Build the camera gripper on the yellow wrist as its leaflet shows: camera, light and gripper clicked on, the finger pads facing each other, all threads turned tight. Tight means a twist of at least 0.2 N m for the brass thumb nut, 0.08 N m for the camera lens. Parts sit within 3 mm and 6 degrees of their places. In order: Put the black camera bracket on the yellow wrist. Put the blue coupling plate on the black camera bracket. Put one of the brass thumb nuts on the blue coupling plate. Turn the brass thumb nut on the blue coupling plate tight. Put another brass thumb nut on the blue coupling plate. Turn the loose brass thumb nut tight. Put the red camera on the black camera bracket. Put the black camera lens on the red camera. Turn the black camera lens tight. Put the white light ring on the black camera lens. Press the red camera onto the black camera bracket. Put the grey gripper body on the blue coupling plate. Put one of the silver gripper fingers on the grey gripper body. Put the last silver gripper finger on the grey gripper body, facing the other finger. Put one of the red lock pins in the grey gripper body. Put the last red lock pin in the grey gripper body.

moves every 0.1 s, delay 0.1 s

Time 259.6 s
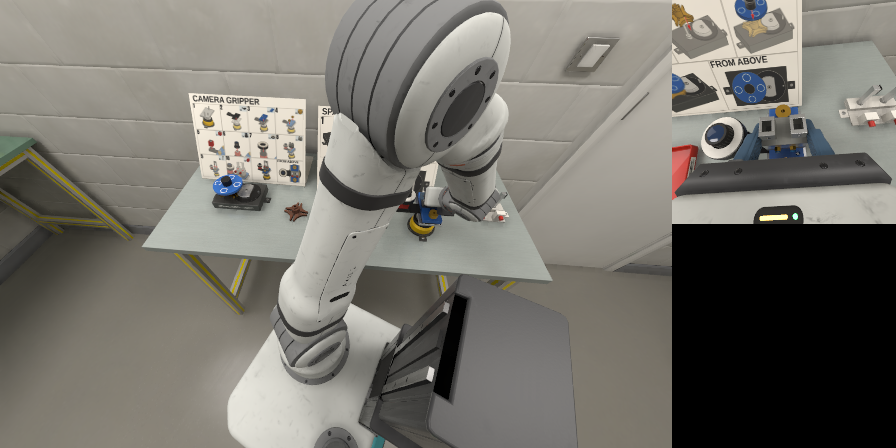C552 R567625374507569572600499491056e509519296 E438552

hold
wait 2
R500501500
R500503500
R500506500
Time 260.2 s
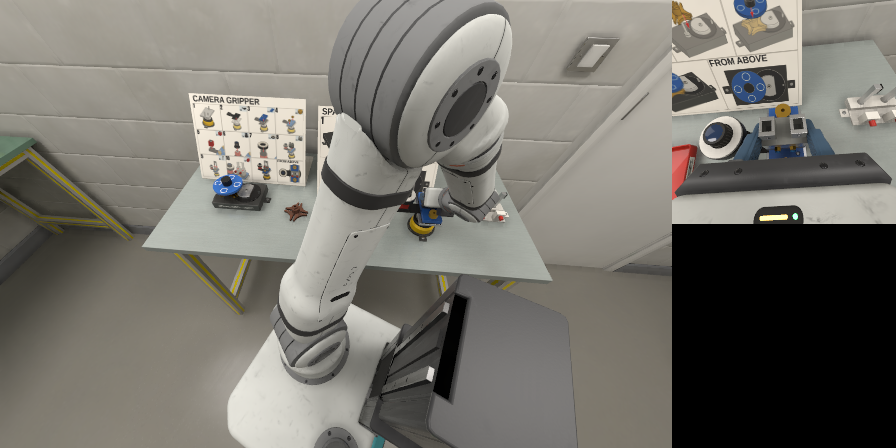C552 R567626374507569572600499491056e510519296 E438552

R500507500
R500508500
R500511500500500500500
hold
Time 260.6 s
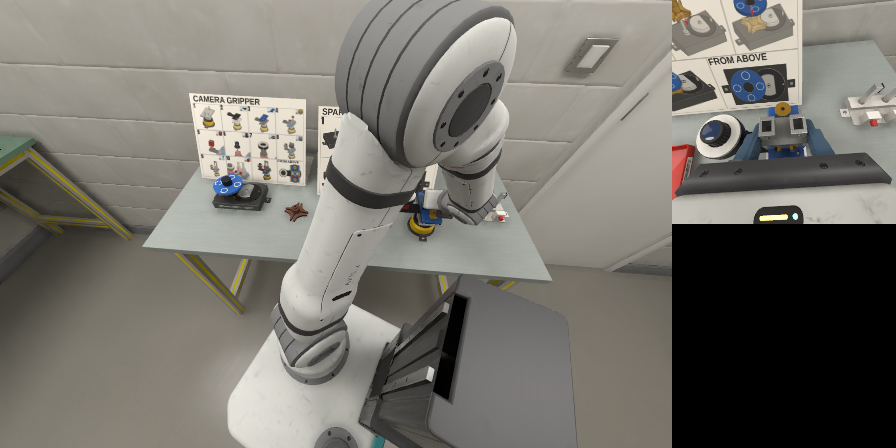C552 R568627374507568573600499491056e511519297 E438552

hold
hold
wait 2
R500504500
R500498500
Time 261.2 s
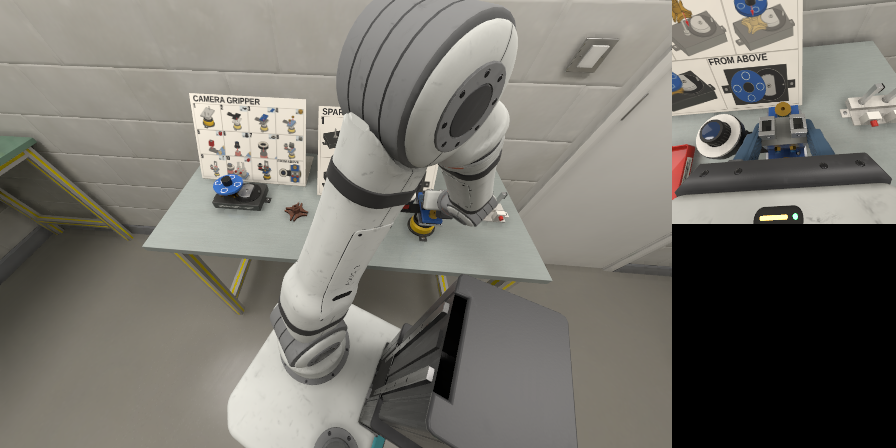C552 R568627374507568573600499491056e512519297 E438552

R500497500
hold
hold
hold
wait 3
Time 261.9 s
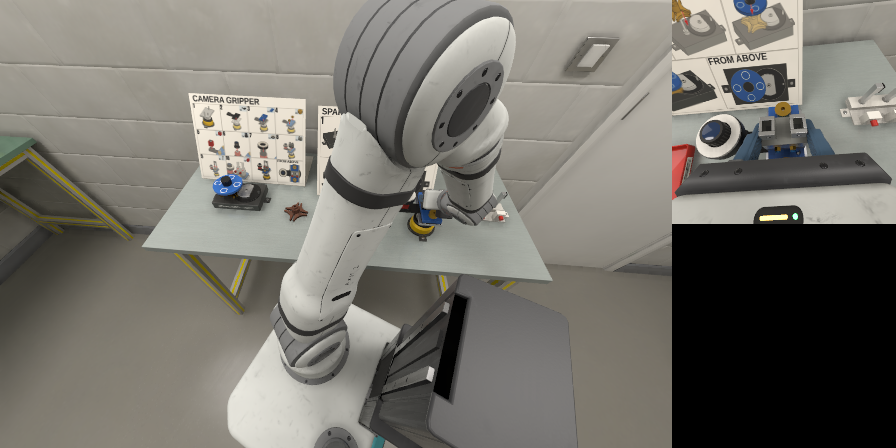C552 R567627374507568573600499491056e511519297 E438552

R500498500
R500500500499500500512
hold
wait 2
R500499500
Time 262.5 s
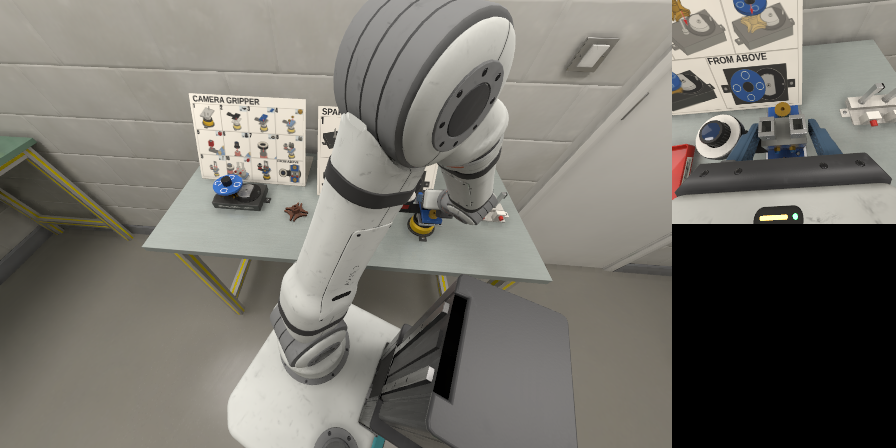C552 R567627374507569572600499491068e511519297 E438552

R500492497
R499485493
R499477490
R500473491501499501500
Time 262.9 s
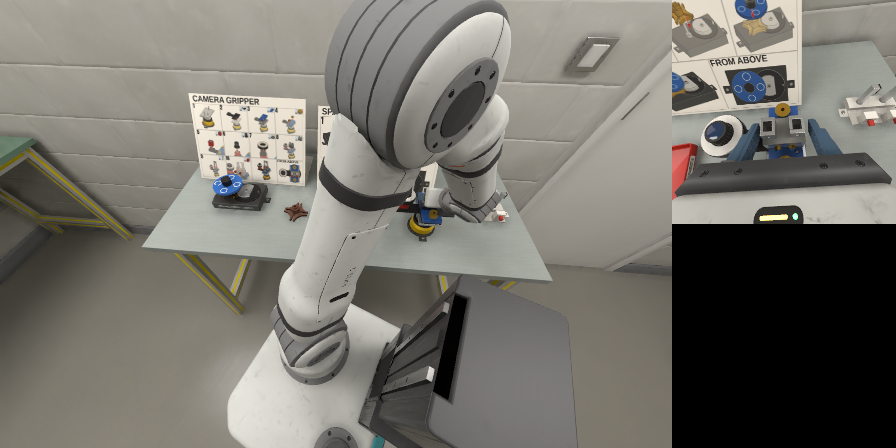C552 R567624373507569572600499491068e508518295 E438552

R506468499504496502500
R514466507506493502464
R524466514508491501500
R532468518509490498500
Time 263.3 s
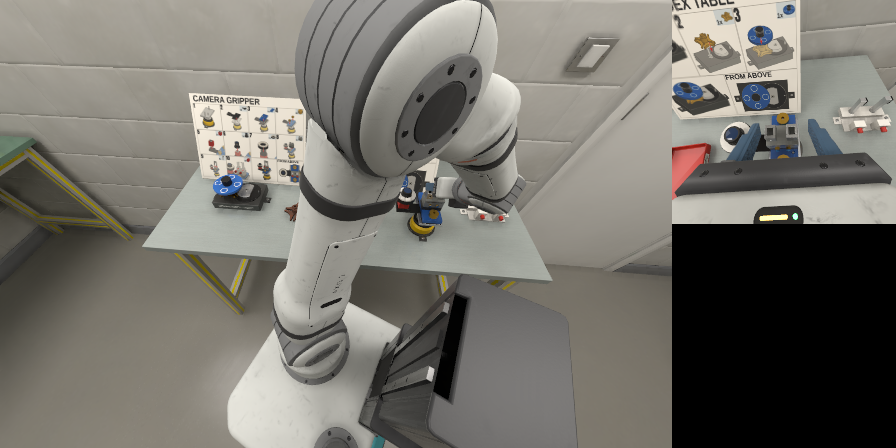C552 R569613371503566575600501495068e505517291 E438552

R539477521507492491500
R544489523504496485500
R547500523501499483500
R549507521500501485500
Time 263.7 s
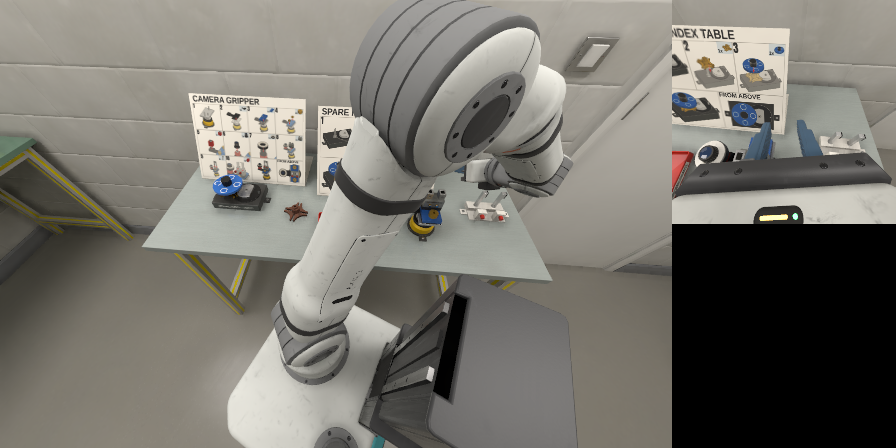C552 R585601381500558581599490507032e515520295 E438552

R549516517499503491500
R548523512499504497500
R546531506499505502500
R543536502500506506500
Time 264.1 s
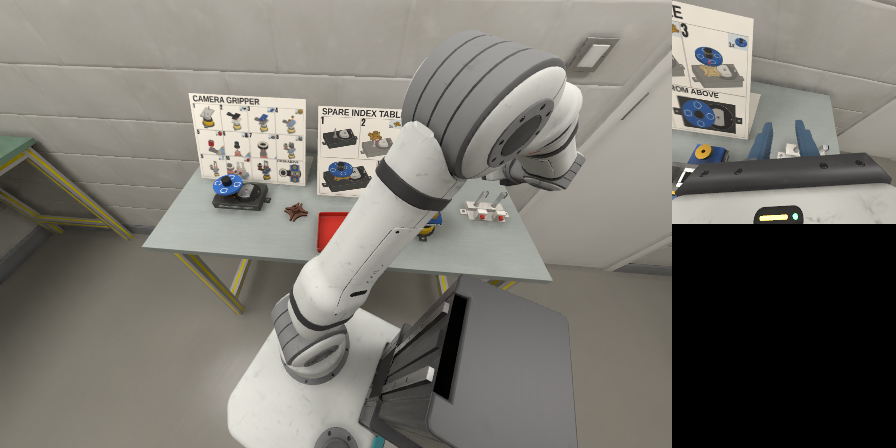C552 R605607388509559580597477506032e529527302 E438552

R539539498500507509500
R536541496500506510500
R533541493500506510500
R529539493499505509500
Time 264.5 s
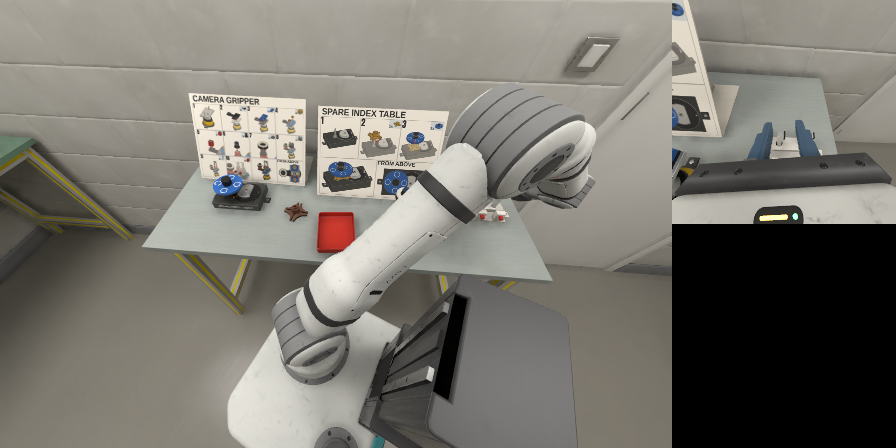C552 R622622388509560579599489498032e545540307 E438552

R521530494499504507500
R514521496500503505500
R507511497
hold
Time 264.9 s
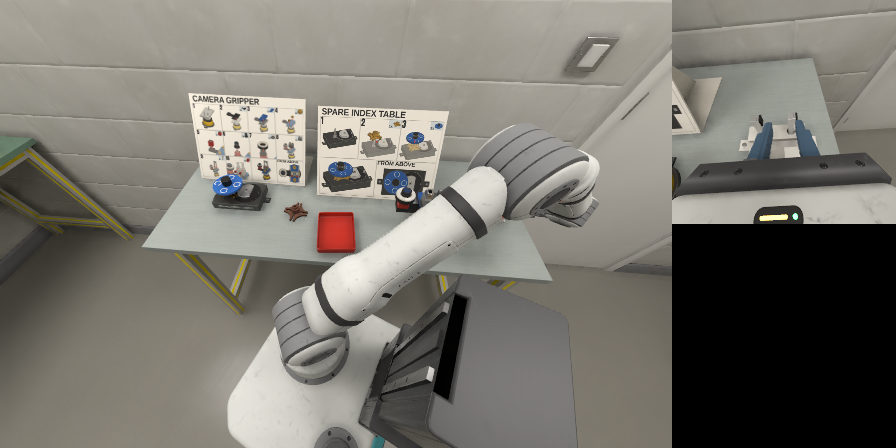C552 R631635386506561579600499492032e556550308 E438552

hold
hold
hold
R502507505
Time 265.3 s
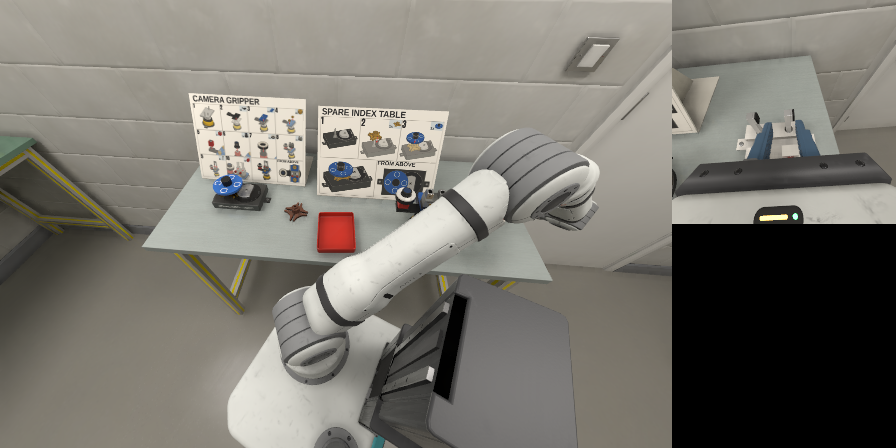C552 R632636385507561579600500492032e556551308 E438552

R504514510
R505519512
R504517511
R502514509
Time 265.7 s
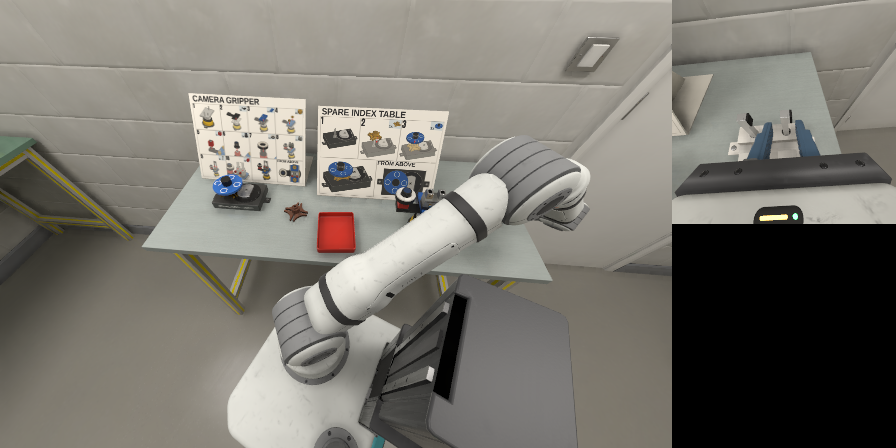C552 R633641388506562579600500492032e559555310 E438552

R501513508
R501511506
R501510504
R500506503
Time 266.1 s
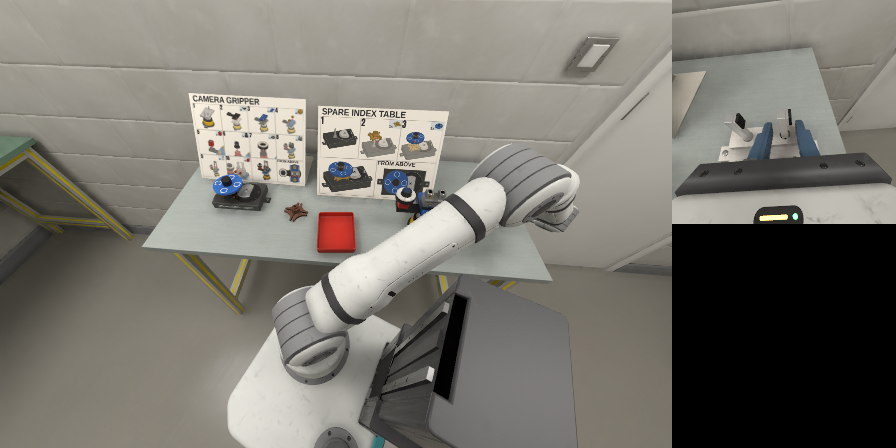C552 R634647392506561579600500492032e561559313 E438552

hold
hold
R500500500500500500468
hold
